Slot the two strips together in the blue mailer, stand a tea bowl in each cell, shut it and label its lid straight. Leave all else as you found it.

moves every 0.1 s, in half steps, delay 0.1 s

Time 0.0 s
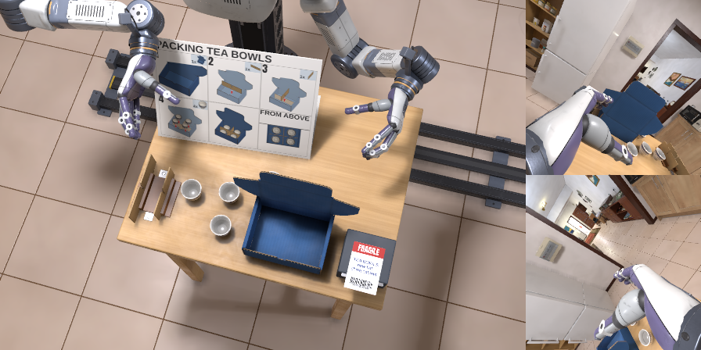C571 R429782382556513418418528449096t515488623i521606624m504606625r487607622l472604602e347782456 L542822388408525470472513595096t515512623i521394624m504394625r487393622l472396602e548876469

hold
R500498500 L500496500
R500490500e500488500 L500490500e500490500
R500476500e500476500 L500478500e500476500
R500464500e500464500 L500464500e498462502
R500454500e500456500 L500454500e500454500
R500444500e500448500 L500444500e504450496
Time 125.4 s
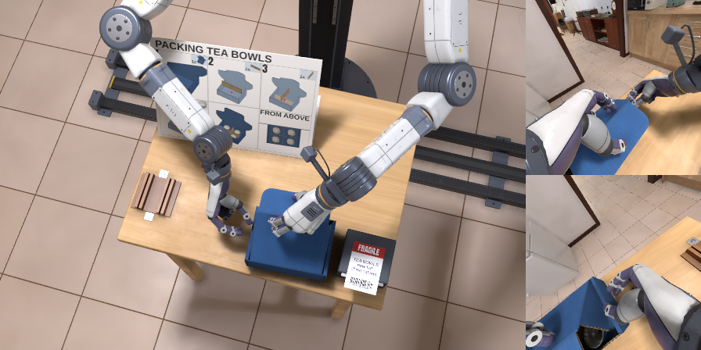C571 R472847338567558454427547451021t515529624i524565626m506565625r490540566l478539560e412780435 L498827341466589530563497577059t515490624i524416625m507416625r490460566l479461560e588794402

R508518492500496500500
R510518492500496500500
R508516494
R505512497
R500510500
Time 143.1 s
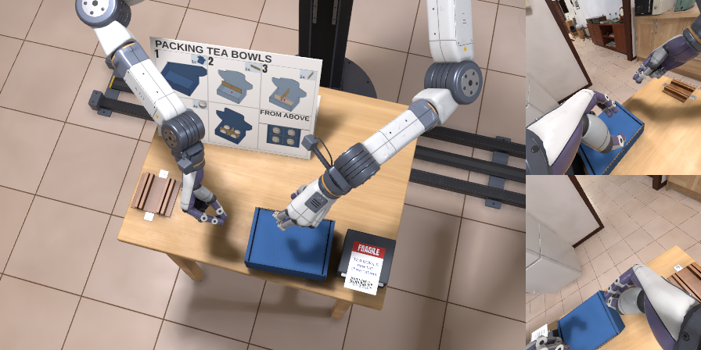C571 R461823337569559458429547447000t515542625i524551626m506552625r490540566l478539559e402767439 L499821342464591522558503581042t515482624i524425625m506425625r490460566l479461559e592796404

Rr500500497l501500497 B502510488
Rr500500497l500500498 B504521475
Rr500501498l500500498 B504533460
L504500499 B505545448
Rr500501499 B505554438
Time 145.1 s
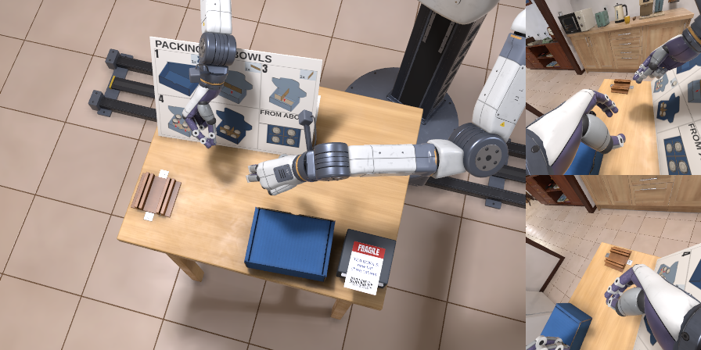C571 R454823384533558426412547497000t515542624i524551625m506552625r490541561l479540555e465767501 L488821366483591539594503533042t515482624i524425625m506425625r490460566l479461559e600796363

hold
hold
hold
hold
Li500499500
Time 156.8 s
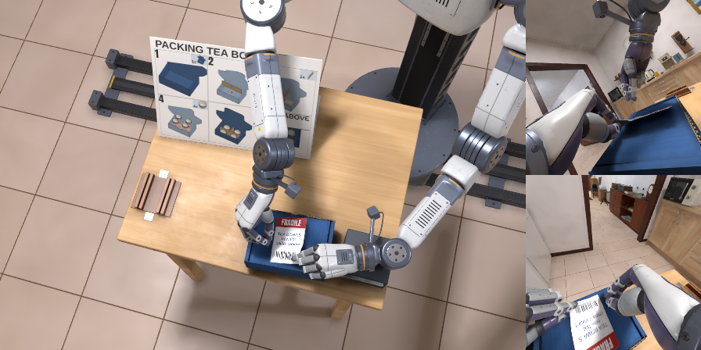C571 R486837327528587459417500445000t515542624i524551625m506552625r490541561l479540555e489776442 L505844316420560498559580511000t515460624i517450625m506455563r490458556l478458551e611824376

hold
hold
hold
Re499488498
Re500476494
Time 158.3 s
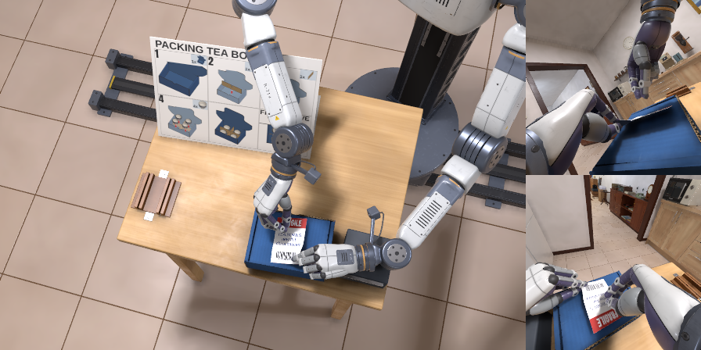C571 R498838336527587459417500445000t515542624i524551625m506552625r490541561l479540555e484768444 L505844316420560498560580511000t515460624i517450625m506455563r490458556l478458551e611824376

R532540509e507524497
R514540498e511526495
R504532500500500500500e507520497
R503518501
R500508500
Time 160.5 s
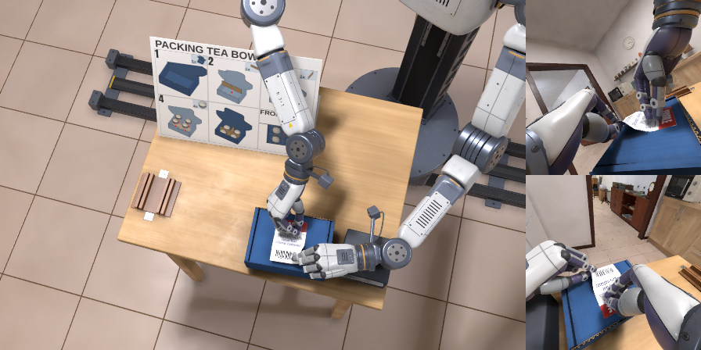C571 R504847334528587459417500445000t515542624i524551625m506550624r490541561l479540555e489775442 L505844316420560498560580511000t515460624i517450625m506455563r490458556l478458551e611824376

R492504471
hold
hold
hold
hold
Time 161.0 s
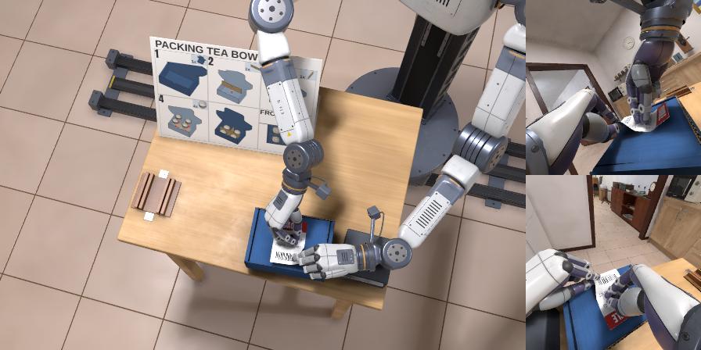C571 R503847329528587459417500445000t515541624i523550625m506548623r490541561l479540555e492776438 L505843316420560498559580511000t514460624i517450625m506455563r490458556l478458551e611824376

R499508498
R499510498
hold
R499512498
hold
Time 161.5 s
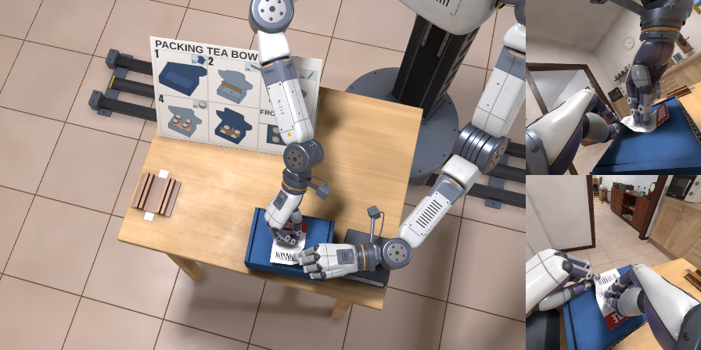C571 R502847329527587459417500445000t515541624i523550625m506548622r490541561l479540555e493776438 L505843316420560498559580511000t514460624i517450625m506455563r490458556l478458551e611824376

hold
Lt503488495i502510496r500499500
hold
R500512500
hold
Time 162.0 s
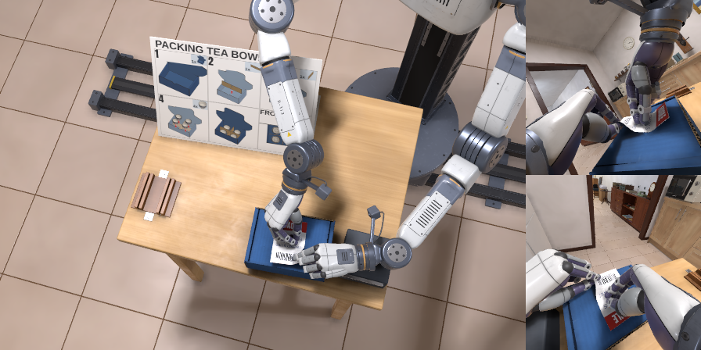C571 R502847329527587458417500445000t515541624i523550625m506548622r490541561l479540555e493776438 L505843316420560498559580511000t514460624i517450625m506455563r490457556l478458551e611824376

hold
Rm500503502 Lt502494498i501505498
R499514498 Lt500500501i500501500
Lt500502500i500498500
R500514500t501504499 Lt500504500i499496500
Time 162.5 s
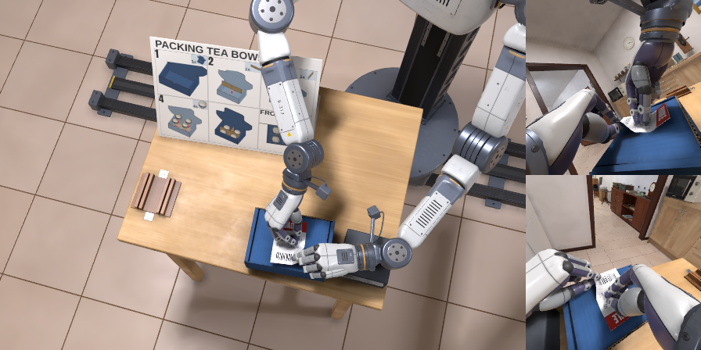C571 R503847329527587458417500445000t515541624i523550625m506548622r490541561l479540555e493776438 L505843316420560498559580511000t514460624i518449625m506455563r490457556l478458551e611824376

Lt500509499i498487500m500501503r500501502l500501501
Lt500510500i498489500m500502505r500500504l501503503
Rm500503503 Lt501510500m500501508r500501504l501502505
Lt501507500m500500505
R500514500 L506502498m500500503r500503504l500500502
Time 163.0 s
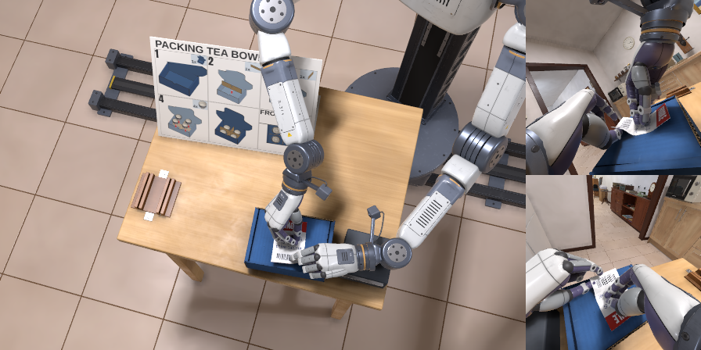C571 R503847329527587458417500445000t515541624i523550625m505548622r490541561l479540555e493776438 L505843316420560498559580511008t514471624i516438625m506457568r490458560l479461554e611824376

L516504496m500500502r500502504l500499503
L527504491t501502501m500500502r500501505
L537504489t500503501m500500502r500500502l500500503
L539502489m500500502r500500502
L533502491t499496500m500500502
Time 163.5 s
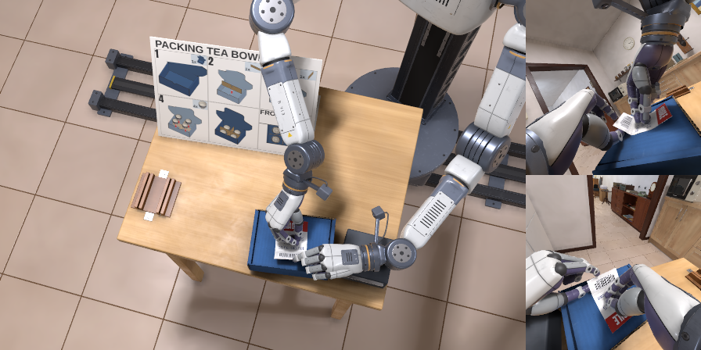C571 R503847329528587458417500445000t516541624i523550625m505547622r490541561l479540555e493776438 L510843315420560498559580511012t516474624i516437625m506457572r490460565l478460559e616825376

L537492491t499495500
L550472490t499495500
L568450492
R496514502 L579436492e588496488
L583428492e594490486
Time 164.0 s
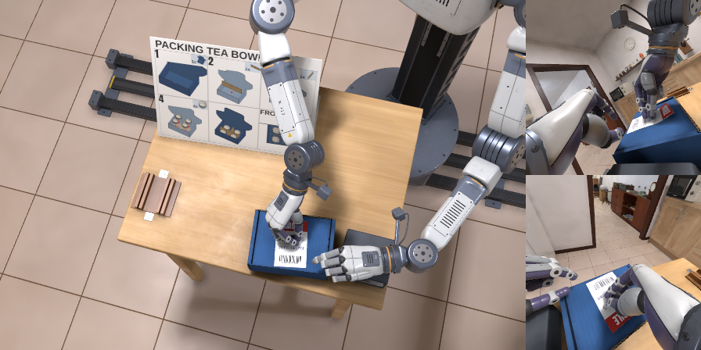C571 R503847329528587458417500445000t516541624i523550625m505547622r490541561l479540555e493776438 L520838313420560498560580511008t515470624i516437625m506457574r490460566l478461559e625826375

L585424491e591484485
L566440493e569486489
Rt500505499m501504503 L536466494
hold
hold
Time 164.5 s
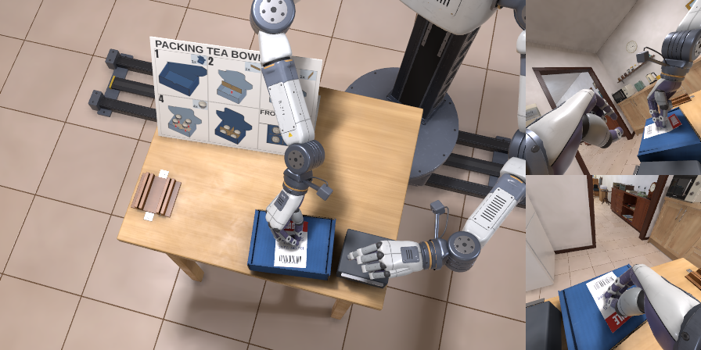C571 R503847329528587458417500445000t516541625i524550625m506547622r490541561l479540555e493776438 L537823312420560498560580511007t515469624i516437625m506457574r490460566l478461559e643823373

Rt500505498
hold
Rt500504498
L497504497
L496504495
Rm500505503
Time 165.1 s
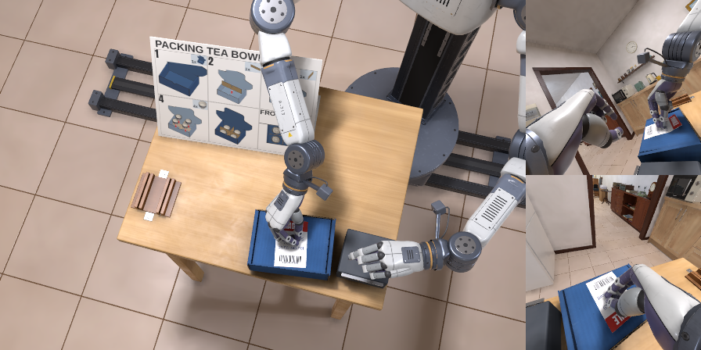C571 R503848329528587458417500445000t516541624i524550625m506547622r490541561l479540555e493776438 L537823312420560498559580511007t515469624i516437625m506457574r490460566l478461559e643823373

hold
hold
R495512504
R496510512
R497506525502498499500m500504503
R499506541502494499500
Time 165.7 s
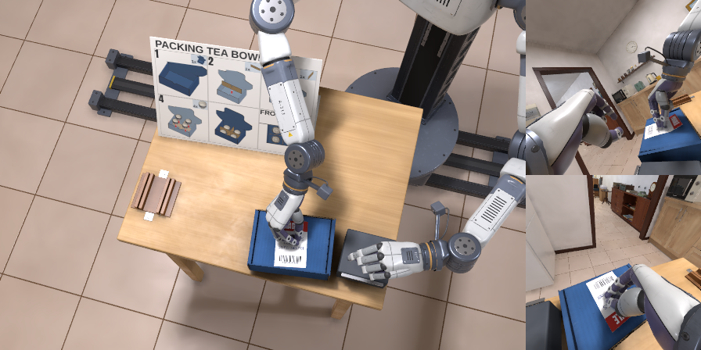C571 R503847329528587458417500444000t516541624i524550625m506548622r490541561l479540555e492776439 L537824312420560498559580511007t515469624i516437625m506457574r490460566l478461559e643823373

R504508552500492500500i500496499
R516508545500492500500
R528508525i499496499
R530506494m500500501
R526506468t500504499
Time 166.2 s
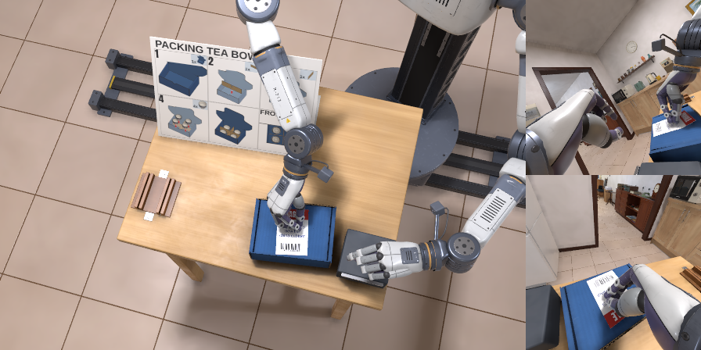C571 R505847338529587459419500441000t515542624i524550625m506551624r490541561l479540555e485776445 L537824312420560498560580511007t515469624i516437625m506457574r490460566l478461559e643823373

R516506448
R503504438
R496504437
R495504435i499499500
R494506438
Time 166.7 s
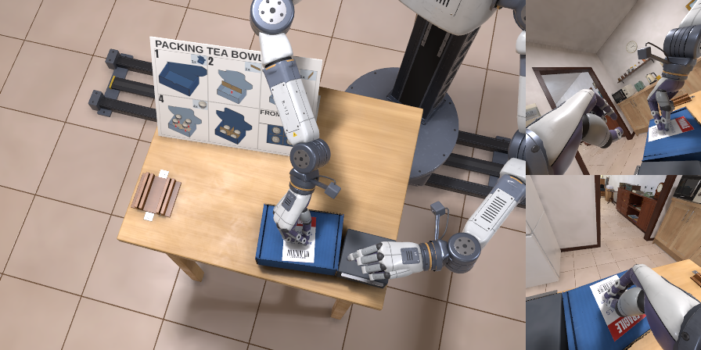C571 R508847328530587460420500440000t515541624i524549625m505548623r490541561l479540555e494777437 L537824312420560498560580511007t515469624i516437625m506457574r490460566l478461559e643823373

R491506441
R477506455i500499499m501503502
R461506473
R447506491
R443506508
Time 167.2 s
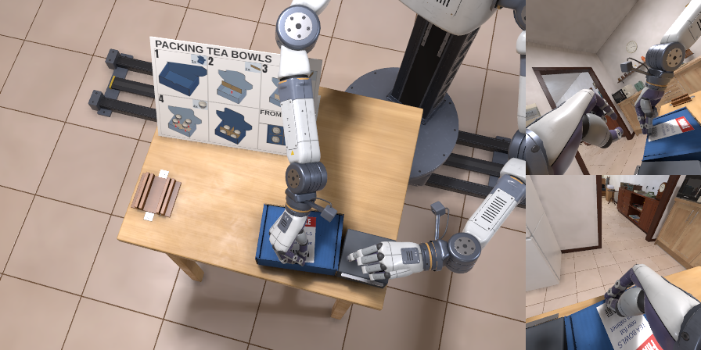C571 R505847316530587460420501440000t515540624i523548625m506548622r490541561l479540555e507780429 L537824312420560498560580511007t515469624i516437625m506457574r490460566l478461559e643823373

R457506528m500503502
R476508547t501505498i500501500
R491508558
R498506564
R503506566
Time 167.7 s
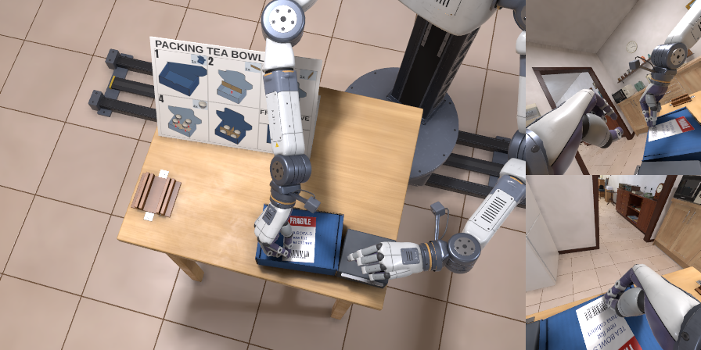C571 R497847322530587460420500441000t515540624i523548625m506550623r490541561l479540555e497779435 L537824312420560498560580511007t515469624i516437625m506457574r490460566l478461559e643823373

R505506565t501504499i501501500
R510504561
R514504555
R525504535 L500502500
R535504512
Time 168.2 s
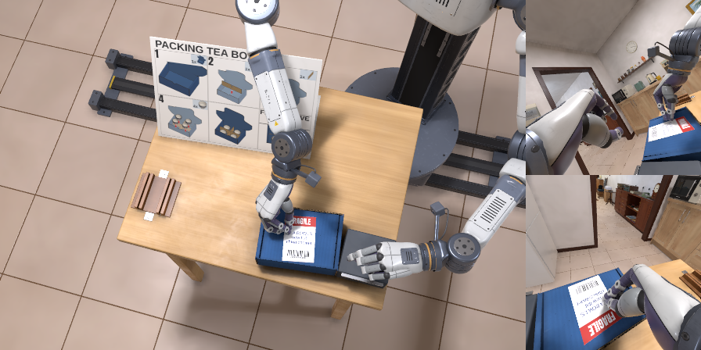C571 R498847337529587460419500441000t515540624i524548625m506552625r490541561l479540555e485779447 L537824312420560498560580511007t515469624i516437625m506457574r490460566l478461559e643823373

R533504480t501504498i500502500
R515504457
R503504443
R497504439
R494504438
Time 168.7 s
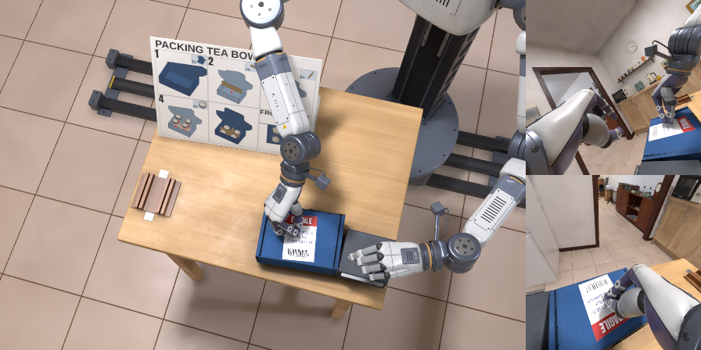C571 R503847332530587460420500440000t514540624i523548625m506549623r490541561l479540555e489780443 L537824312420560498560580511007t515469624i516437625m506457574r490460566l478461559e643823373

R494504438
R495504435
R495504439
R496504458
hold
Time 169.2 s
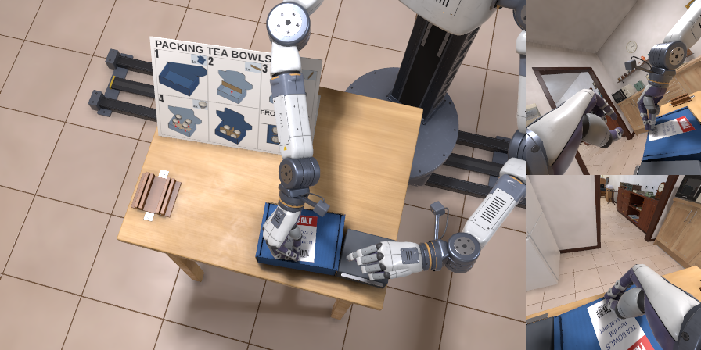C571 R502847318530587460420501440000t514540624i523548625m506548622r490541561l479540555e504782431 L537824312420560498560580511007t515469624i516437625m506457574r490460566l478461559e643823373

hold
hold
hold
R501494502 L482522520497502493500t500496500i500504500
R503486507t501505499 L463542543496502484500
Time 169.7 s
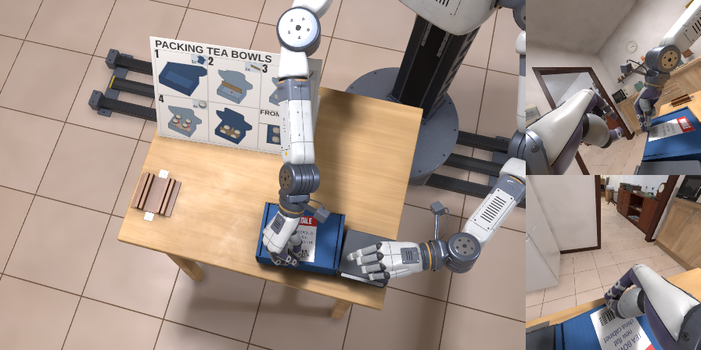C571 R502847316530587460420500440000t514539624i523548625m506548622r490541561l479540555e507782430 L537824312420560498560580511007t515469624i516437625m506457574r490460566l478461559e643824373

R508486525500502500500e455498527 L449558562494504481500t500496500i500505500
R514492544 L450556563494504481500t500496500i501505500
R521498556500504500500 L454554562494504481500t500496500i501505500
R523500557498504501500 L459550553495502483500t500496500i501505500
R524504553500504500500 L472544533495502489500t500496500i500505500
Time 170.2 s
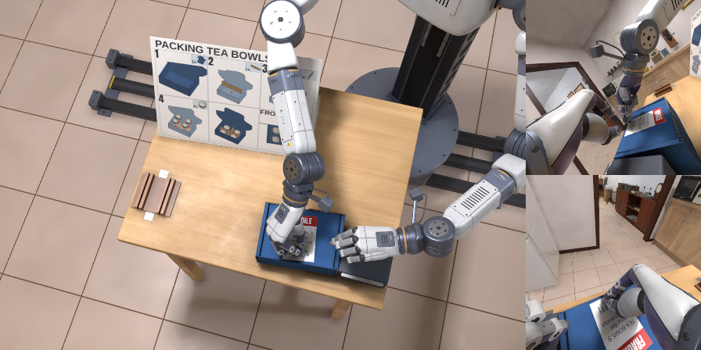C571 R504845322529587460419500442000t514540624i523548625m506551624r490541561l479540555e498782436 L527836324429571497570571506000t515463624i516444626m506457574r490460566l478461559e642825374

R521508547500504500500 L487538516498500494500t500496500i500504500
R513512531i501502500 L497534503
R506516515t501504499i501502500 L501530502t500495498i501507498r500500499l501500500e496506506
R501514502i501502500 L500520500t501490496i502511496m500500497r500500497l501500498
L501510497t500495498i501506498
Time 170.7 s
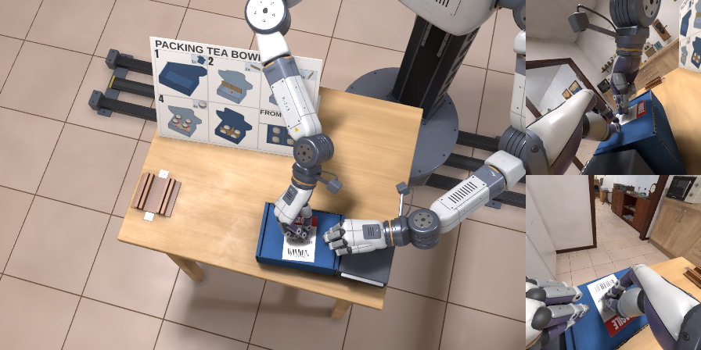C571 R508846332527587458417499444000t514540624i523548625m506551624r490541561l479540555e491784442 L523845329433574496574567505000t515460625i516448626m506457574r490460566l478461559e639827376

Lm500500497r500500497l500500497
Lm500500497r500500497
Lr500499498l500499498
Li501505499m500499498r500499498
L500500500t500496499
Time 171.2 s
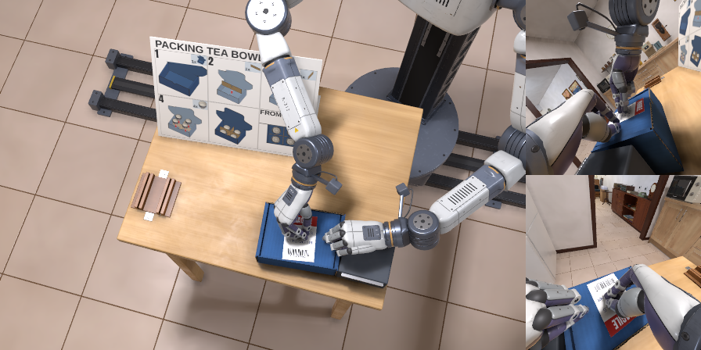C571 R508847332528587458417500444000t514540624i524548625m506550624r490541561l479540555e491784442 L524846328433574496574567504000t515460624i517449626m506457569r490460562l479460556e639827376

hold
L501500502i501504499
Lt500496499i500501500m500500501
L500500500m500500502r500500501l500501501
Lt501495498i501503499m500500501
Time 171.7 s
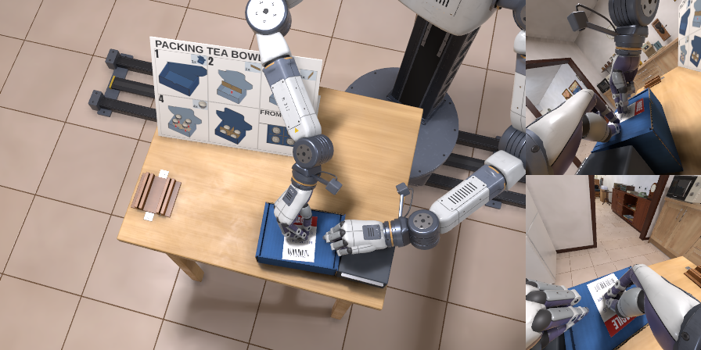C571 R508847332528587458417500444000t514540624i524548625m506550624r490541561l479540555e491784442 L524846329433574496574567504000t515460624i517449626m506456570r490459561l478460556e640827376

Li501503499
L500502500m500500499r500499499l501500500
L500506500t500496498i500502499
L500510500i500501499r499500500
L500510500t500496499m500500501
L500508500t500495499r500500501
L499510498t500496499m500501500
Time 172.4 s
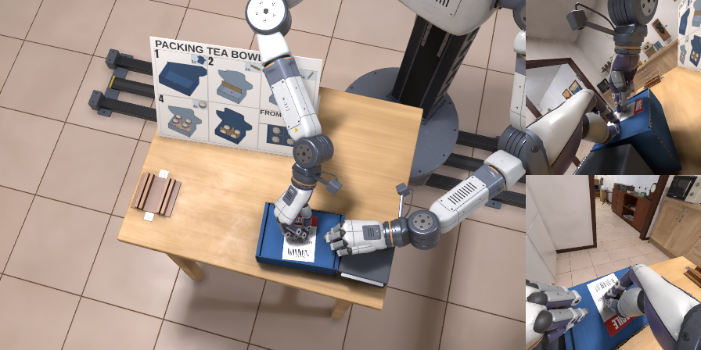C571 R508847332528587458417499444000t514540624i524548625m506550624r490541561l479540555e491784442 L524847329433574496574567504000t515461624i518450625m506456569r490459561l479460556e639827377

Lt500497499i500500499
L499510498i500501499m500501500
Lt500493497i501506497m500499500r500500499
Lt501492496i502508496m500499498r500500497l500499498
Lt501492496i502508496m500500497
Re499492498 L497508499t500499499i500499500m500500497r499500497l500500498
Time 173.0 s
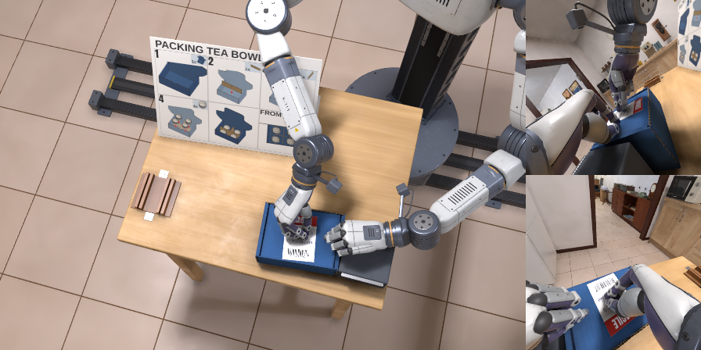C571 R508847332527587458417499444000t514540624i524548625m506551624r490541561l479540555e491784442 L524847329433574496574567504000t515459623i519450625m506456568r490459560l479460555e639827377

Re499476492 L497510499r499499499l500499499
Re500460485 Lt499500500m500499500l500499500
R501504497e502450480 L497512499t500496498i501503498m500500501r500500501l500500501
Re505448481 L497512499t501493497i502507497m500500499r500499500l501500500
Re508450477 Lt500493497i501506497m500500498r500499498l500500498
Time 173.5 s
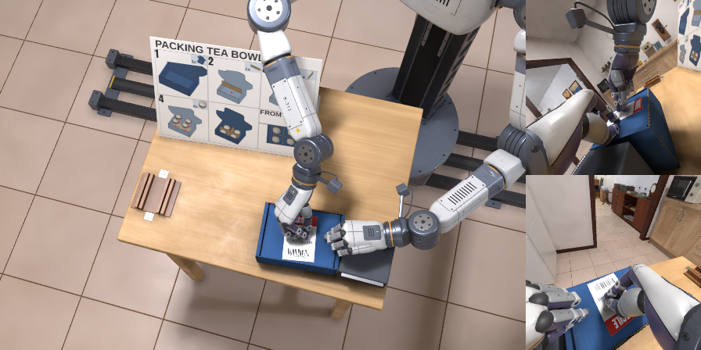C571 R508847332527587458417499444000t514540624i524548625m506551624r490541561l479540555e491778440 L524848329433574496574567505000t515459622i519450625m506456567r490458559l478459554e639827377

Re513448478 L497512499t500494497i500505497
Lt500495497i500504497m500499498r500499498l500499498
Lm500499498
L497512499t500499499i500502498m500499498r500499498l500499499
L497510499t500498499i500505498m500500499r500500499
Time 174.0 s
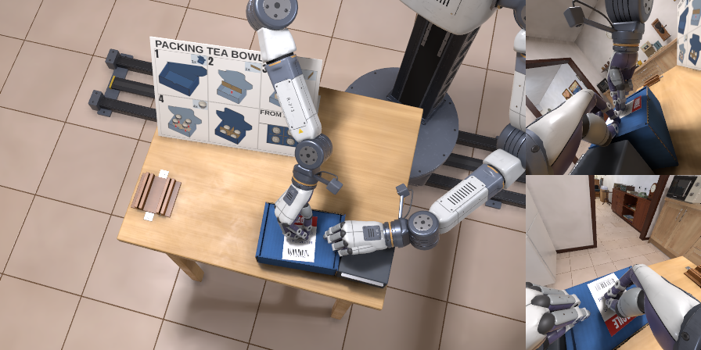C571 R508847332528587458417500444000t514540624i524548625m506550624r490541561l479540555e493769436 L524849329433574496574567504000t514456620i521449625m506455563r490457557l478458551e639827377

Lt499505502i499499501m500500499r500500499
L497510499t499503501i499502499m500501502r500501502l501501501
L497512499t500499499i500507497r500501501
R499506498 Lt500499500m500500501r500500501
R499510498 Lr500499499
L497510499i500506498m500499499l500499499
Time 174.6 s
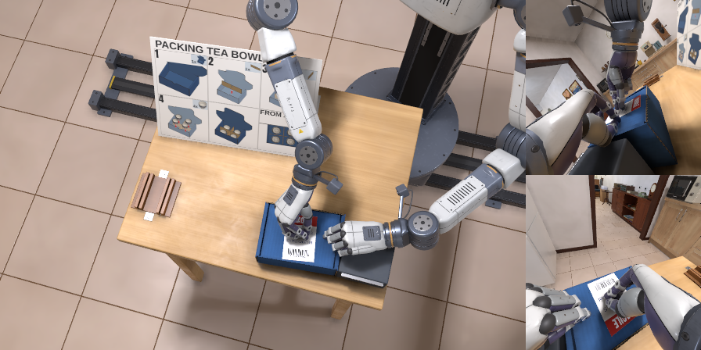C571 R508847332527587458417499444000t514540624i524548625m506551624r490541561l479540555e493769436 L524849329433574496574567504000t514454618i521448625m506455564r490457557l478459552e638827378

R498510501 L497512499t500501500m500500499
R500512511 Lt500501500
R501512519 L497514499
R502512527 Lt500500501i498507497
R501512530t500503498 Lt500503503i498505498m500500501l501501501
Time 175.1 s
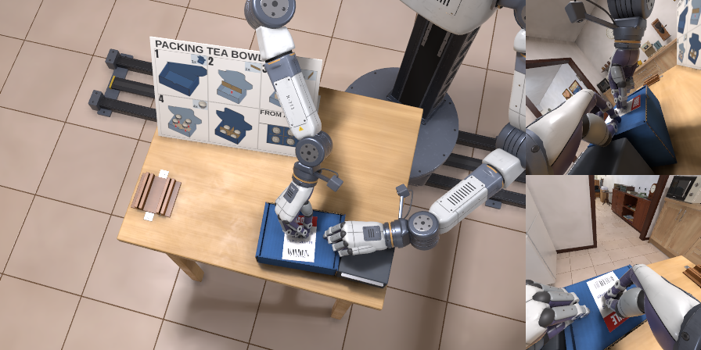C571 R509847334527587458417499444000t514540624i524548625m506551624r490541561l479540555e492769437 L524849329433574496574567504000t514453618i522448625m506455563r490457556l478458551e638828378

R501512530 Lt501502503i498506498m500501502r500501502l501501502
R501512528 Lt501502503i498507498m500501503
R501512528 L495514498t501500502i498509497r500501502
R499512524t501504499 Lt501499502i499511496m500500501
R498512505 Lt502498501i501514495m500499499r500500499
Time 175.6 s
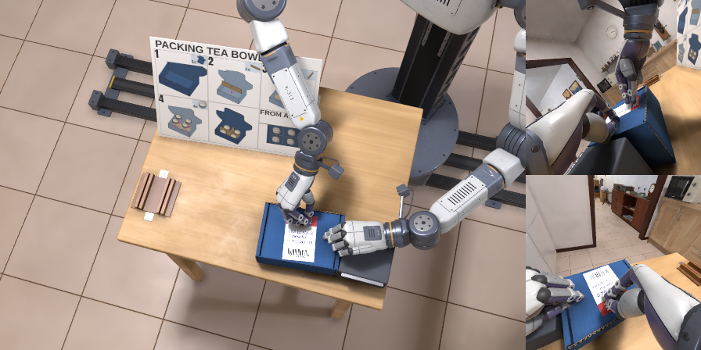C571 R510847341527587458417499444000t514540623i524548625m506551624r490541561l479540555e487769441 L524849329433574496574567504000t513451619i518445626m506456566r490458558l479459553e638828378

R495512483 Lt503497501i502515495m500499498l500500499
R495512465 Lt503497500r499499498
R496510458 Lm500500498
R493510457 L495516498i498515494l500499499
R494512459 Lt503502502i498512496
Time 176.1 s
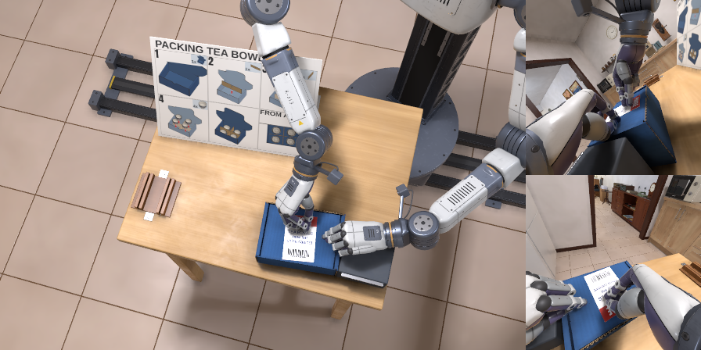C571 R509848336528587459417500444000t514539624i524547625m506547621r490541561l479540555e490770439 L524850329433574496574568504000t513450620i520446627m506455563r489457557l478459552e638828378

R494512459 Lm500500502r500501501l501500501
R493512457 Lt504500501
R493512455 L496516495t504499501i501515495
R493514455t501507498i500501500m500504503 Lt504498500i500516494
R493514457t501511497i499499499m500502502r500501499l500501499 Lt505497500i501517494m500500499r500499499l500500499
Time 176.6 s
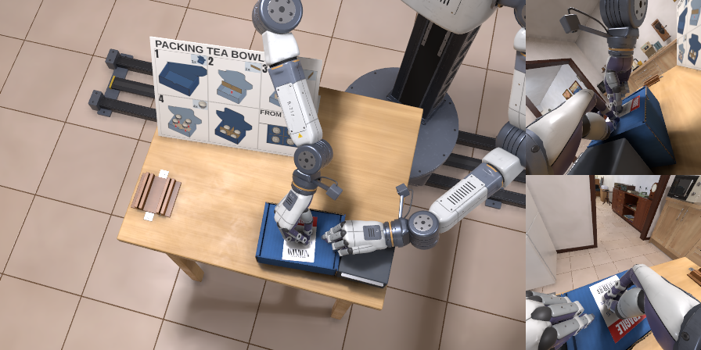C571 R508848328528587459417500444000t515539624i523547625m506546621r490541561l479540555e496772435 L524849329432574496573568504000t511450621i518445627m506455565r490458558l479459552e638828378

R493514457t501513496i499498499r500501498l500501498 Lt505497499
R493514455r500500497 Lm500500498
R493514457r499501497l500501498 Lt505501500i501512496m500499497r500499498l500499499
R494514470t502513496l500501498 Lt504505502i500507498m500500499r500500499l501500500
Ri499498499r500501498l500501498 Lm500501503r500501502l501501502
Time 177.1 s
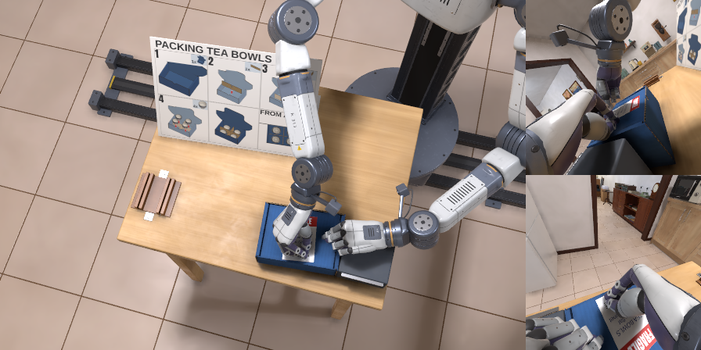C571 R507847320528587459417500444000t515540624i523547624m505546621r490542558l478541553e504775430 L524849329432574496573568504000t511450620i518445627m506455562r490457556l478458551e638828378

Rr500501498 Lt503506502i501507498m500501504r500501503
Lt503502500i502511497m500501504r500501503l500501503
Lt504499498i503515495m500500501r500500501l500500501
R495516489 Lt503499499i502513496m500500498r500499498l500499499
R496514480 Lt503503502i499509497
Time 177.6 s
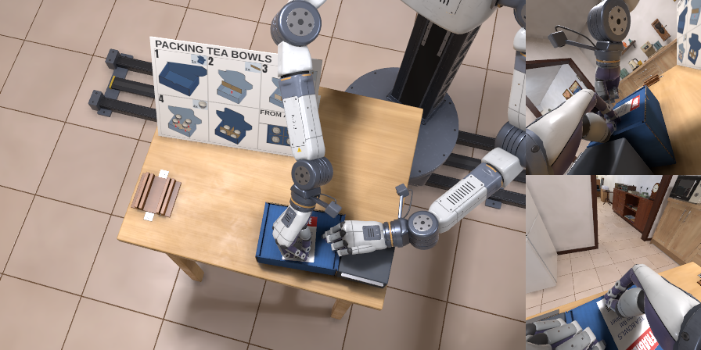C571 R507847319528587459417500444000t515540624i523547624m505546621r490543556l478542551e506776429 L524850329433574496574568504000t512450619i522447626m506456566r490458559l478459554e638828378

R495514472 Lm500500499r500500499l501500499
R495514467 L498516496t502502502i497509497m500500502r500501501l501501501
R495514472 L498518496r500501502
Lt504501502
L498516494
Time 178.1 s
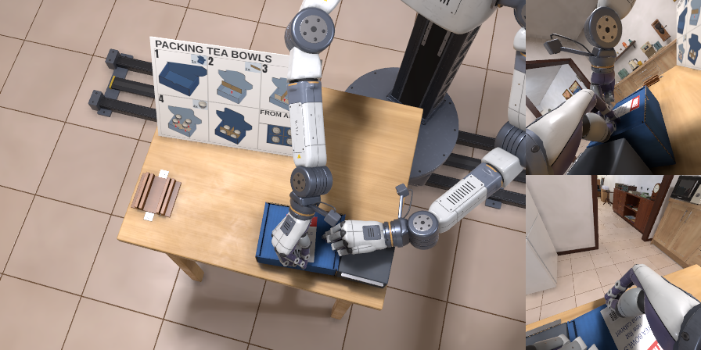C571 R507847314528587459417500444000t515540624i523547624m505546621r490543556l478542551e513779426 L524850329432574496573568504000t511450620i519447626m506456566r490458559l479460553e638828378

hold
Li499511496
R498514496 L498512494m500500501
R500502506 L496494495t504508503i499506498m500501502r500500502l500500502
R500492522e441486526 L500472494t505518505i499493500m500501505l500501504
R503492549t501509497i500499499m501502502r500501499l500500499e412490549 L519448494t505524504i498482501m500500506r500503504
